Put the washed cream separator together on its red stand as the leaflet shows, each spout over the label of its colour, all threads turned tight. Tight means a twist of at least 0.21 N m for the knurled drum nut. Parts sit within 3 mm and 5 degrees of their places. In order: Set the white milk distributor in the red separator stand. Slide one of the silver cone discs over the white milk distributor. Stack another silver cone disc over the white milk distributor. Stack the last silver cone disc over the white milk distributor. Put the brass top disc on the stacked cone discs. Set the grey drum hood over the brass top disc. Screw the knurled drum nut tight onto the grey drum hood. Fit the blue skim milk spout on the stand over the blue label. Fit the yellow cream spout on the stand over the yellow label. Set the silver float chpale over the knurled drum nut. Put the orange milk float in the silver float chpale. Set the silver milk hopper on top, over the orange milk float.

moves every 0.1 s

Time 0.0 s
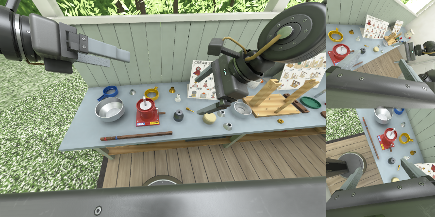C550 R530562317458586528506472596110e601465267 L473532318572551548569457442110e362500271

L500500500500500500460
L500505504501499501460e503493496
L499513512502498503460e507484492
L497524521503497505464e512481498
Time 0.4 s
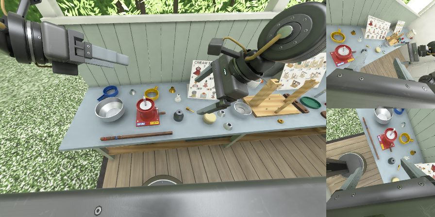C550 R530562317458586528506472596110e601465267 L473536321570552550571460442070e364497270

L495534530504496507500e515489514
L494541535505495509500e516498528
L493544539505494510500e518504535
L493543539505493510500e519507537
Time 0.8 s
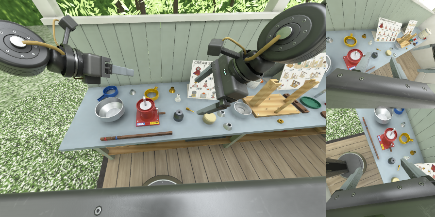C551 R530562317458586528506472596110e601465267 L470553335559556558579473445056e370495279

L493542537504493509500e520510537
L493543536504494510500e521512537
L494543536504494510500e523514537
L493543537504493510500e524516537
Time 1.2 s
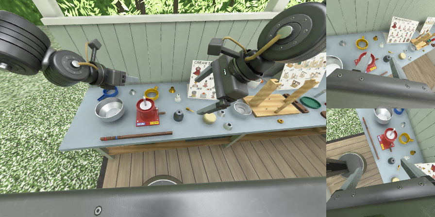C550 R530562317458586528506472596110e601465267 L468570351545560566587488452056e379500295

L493542537504493510500e524518535
L494536532503494508500e522517529
L496528524502496506500
L498516514502498504500
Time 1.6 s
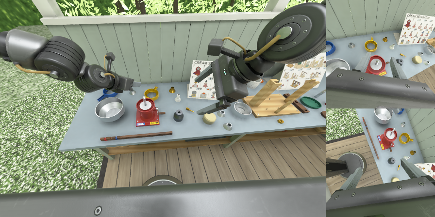C551 R530562317458586528506472596110e601465267 L465585363534562571591499458056e387508306

L499507505501499502500
hold
hold
hold
hold
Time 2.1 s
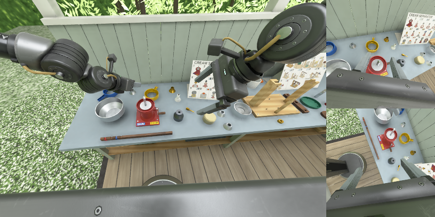C550 R530562317458586528506472596110e601465267 L465585363533562572591500458056e388509308

B502500498
B511500488
B526499471
B540498455
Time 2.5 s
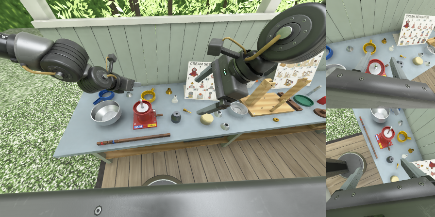C550 R530561317458586529506471596110e601465269 L466584364533561572591500458056e387509306

R503503507 L503504507 B546498449
B541498456
R501500500 B528499470
L499496494
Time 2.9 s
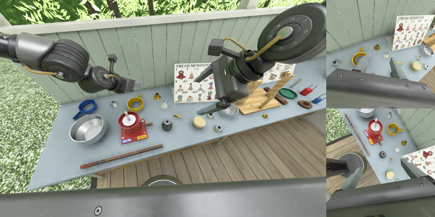C551 R530563316458586527506473596110e601465263 L466587363533562571591500458056e388509303

L497494489
hold
hold
R501502505
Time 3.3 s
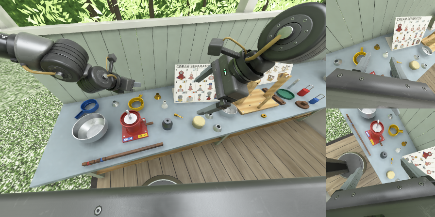C550 R530561317458586529506471596110e602465269 L466584364533561572591500458056e389509310

hold
hold
L499498497
hold
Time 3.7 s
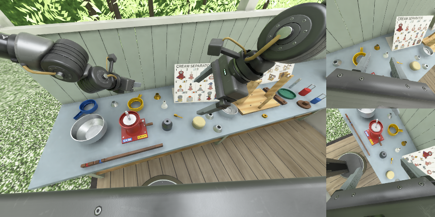C550 R530562317458586528506472596110e601465267 L465585363533562572591500458056e388509308

hold
L505510505
L511520509499499501500
L517532512498498501500
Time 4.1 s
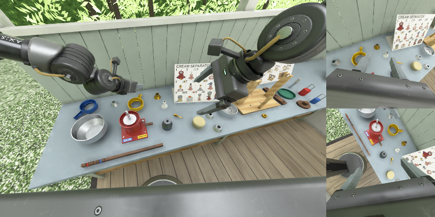C551 R530562317458586528506472596110e601465266 L468590365532562571591500459056e391511310

L522538513498498501500
L524544514498498501500e532528527
L525545515498498501500
L525545516498498501500
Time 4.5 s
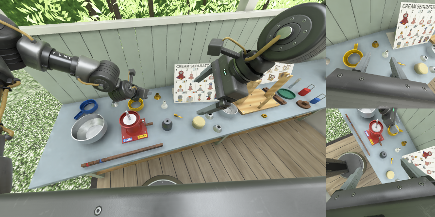C550 R530562317458586528506472596110e601465267 L478608372529565570592501462056e404522322

L525545515498498500500
L525545515498498500500e532535516
L524545515498498501500
L524544515498498501500
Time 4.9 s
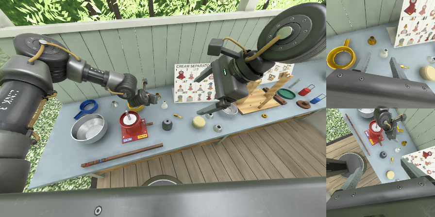C550 R530562317458586528506472596110e601465267 L488627378526568569593500464056e417537329

L525544515498498501500
L525544515498498501500e527545505
L523542514498498501500e524544502
L518534512498498500500
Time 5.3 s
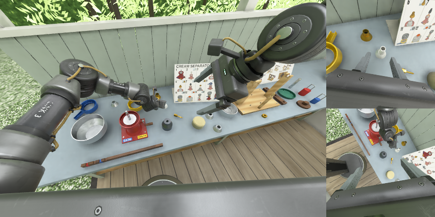C550 R530562317458586528506472596110e601465267 L498645384523570567594500467056e429555331

L513524509499498500500
L506511504
L502504500
hold
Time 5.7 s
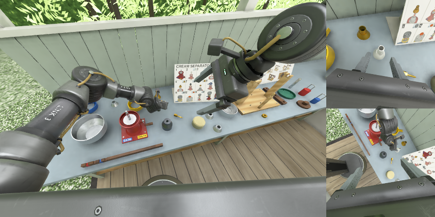C550 R530562317458586528506472596110e601465267 L501650386522571567595500468056e434561330

hold
L502507508
L505514516
L507519519
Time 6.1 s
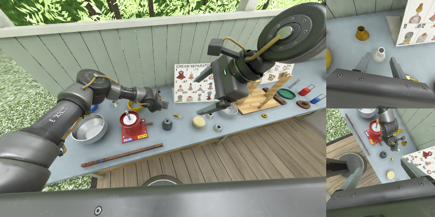C550 R530562317458586528506472596110e601465267 L502654390522571567595500468056e437564330

L506519520
L506518518
L505514515e508521494
L503508508
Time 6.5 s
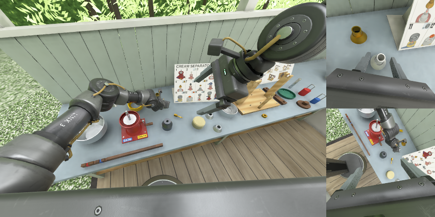C550 R530562317458586528506472596110e601465267 L504661397522571567595500468056e443572328

hold
L500500500
hold
L500500500499500500460
L500500500499500500460
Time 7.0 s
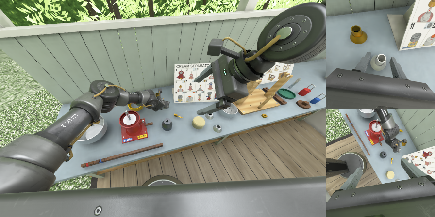C550 R530562317458586528506472596110e601465267 L504661397522571567595500468055e443573328

L500499500500500500460
L500500499500500500460
L500500500500500500466
L500500500
L500498500
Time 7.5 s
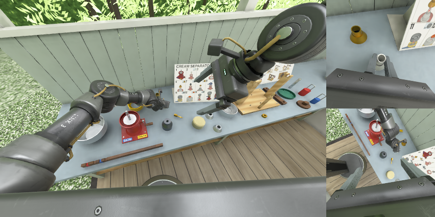C550 R530562317458586528506472596110e601465267 L505661397522571567595500468022e443573328

L500488499
L499475497500501500500
L499462490500503500500
L500453483500504500500
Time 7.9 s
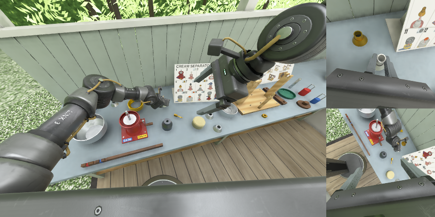C551 R530562317458586528506472596110e601465267 L504652395523571566594500467022e439566329

L500450477500506500500
L500450473500507500500
L500450471500507500500e479459501
L499451470500507500500e482458499
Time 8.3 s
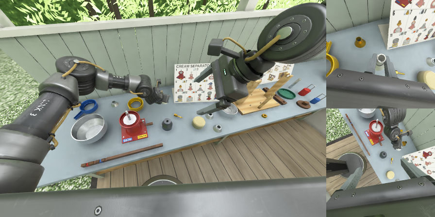C550 R530562317458586528506472596110e601465267 L504632385529571564591500458022e429550331

L497453469499508500500
L494455467499508500500
L488458464500508500500
L482463461500509500500
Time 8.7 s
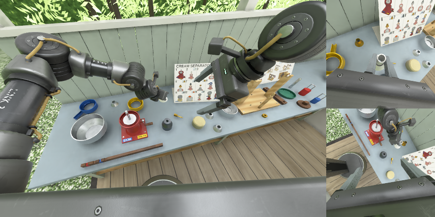C550 R530561317458586528506472596110e601465267 L501612371536571561586500449022e419535329

L476470460499509500500
L471476459499509500500e461476484
L467483459500508500500
L463488458500508500500
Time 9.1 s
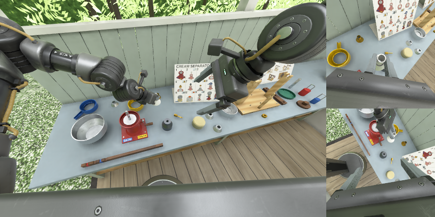C550 R530562317458586528506472596110e601465267 L490602355544570556579500439022e403525322

L461495459499508500500
L459497462499508500500
L457500464500508500500
L454501467500508500500e438515455
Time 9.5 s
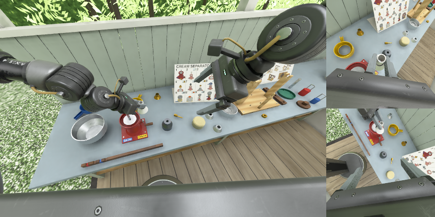C550 R530562317458586528506472596110e601465267 L474600339550571551572500430022e380528311

L451501472500509500500
L449500480499509500500
L448500493499509500500
L450500506500509500500
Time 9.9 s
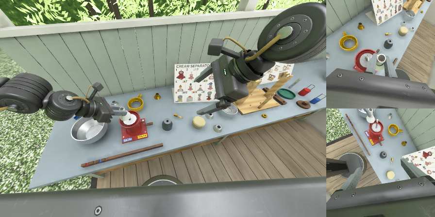C550 R530562317458586528506472596110e602465267 L453600331555571544562500422022e356536286

L461500515500507500500
L474500517500505500500
L487500512
L496500505
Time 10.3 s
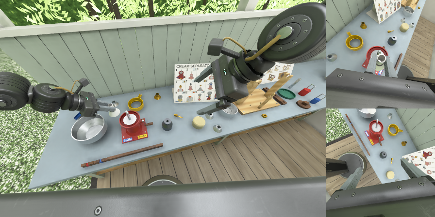C550 R530562317458586528506472596110e601465267 L441600336559571539556499417022e349540274

hold
hold
L509501505
L519503512e513493525
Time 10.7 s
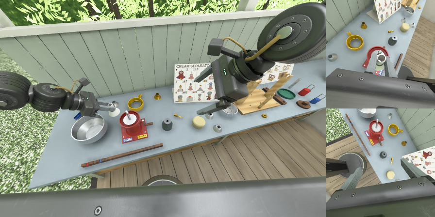C550 R530562317458586528506472596110e601465267 L442601337559570540556500417022e350540276

L527507517500500501500
L529510518
L520517512
L508524505
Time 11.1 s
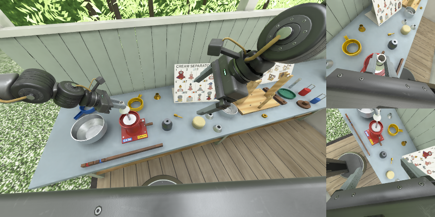C551 R530562317458586528506472596110e601465267 L452605343558571539556500417022e357539289

L500527500
L499528499
L499529499
L500528500
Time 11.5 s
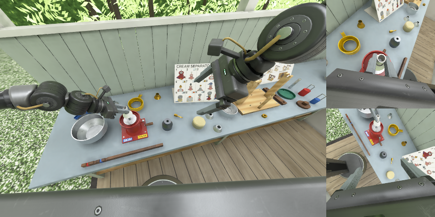C550 R530562317458586528506472596110e602465267 L452617344558571539556500417022e358547291

L500525500e502512503
L500522499
L500517499
L500512499
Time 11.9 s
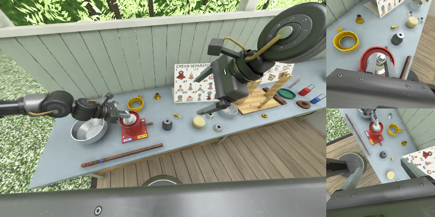C550 R530562317458586528506472596110e601465267 L452626344558571539556500417022e359552292

L500506500
hold
L500500500
hold
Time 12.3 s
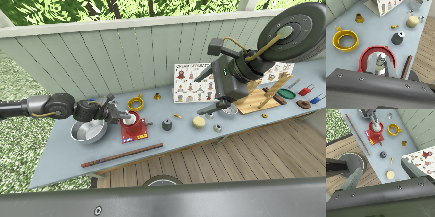C550 R530562317458586528506472596110e601465267 L452628344558571540556500417022e359553292

L500500500500500500536
hold
hold
hold
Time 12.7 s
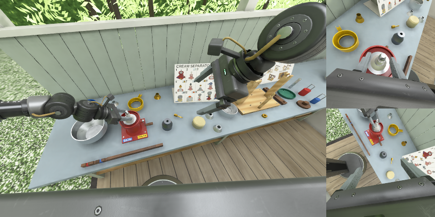C550 R530562317458586528506472596110e601465267 L452628344558571539556500417058e359553292

hold
hold
L499499499
L494492496
L488484493500499500500
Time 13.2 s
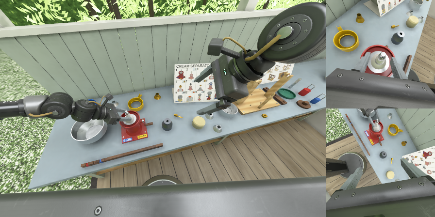C551 R530562317458586528506472596110e601465267 L450626343558571540556500417058e358553291

L477479494500496500500
L468481499500493500500
L465496515500488500500
L467513530500484500500
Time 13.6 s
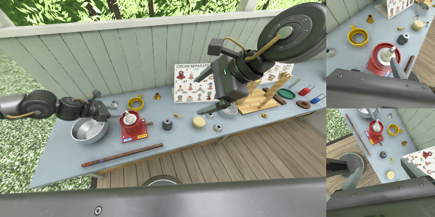C550 R530562317458586528506472596110e601465267 L438621346553571547566500425058e352549282

L469524538500482500500e503509505
L469526539500482500500
L469525538500482500500
L469524537500481500500
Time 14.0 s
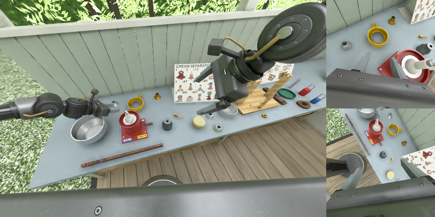C550 R530562317458586528506472596110e601465267 L425632362539571558583500444058e354554284

L468524537500481500500
L469524537501481500500
L469525538501481501500
L469525538500481501500e516511521
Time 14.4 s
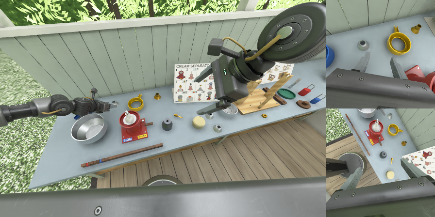C550 R530562317458586528506472596110e601465267 L412642377522571567595500468058e358560290

L470524536500482500500
L471523534501482500500
L476519528501485500500
L482513521500489500500
